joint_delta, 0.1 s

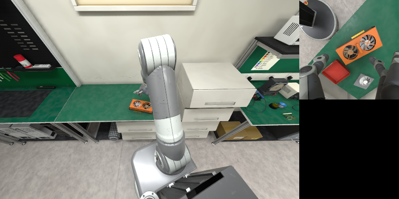R joints -1 27 -13 113 2 51 -57, 546 -64 1000, 0 9 -100, 93 36 3, 123, tips 0 -74 176, 30 125 157, 0 72 178, -30 125 157. Torso joints 829. Camera 10 127 1693, 58 -25 -77, -39 -92 0

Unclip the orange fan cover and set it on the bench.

R535501515511579478507499t500500500i500500500m500500500r500500500
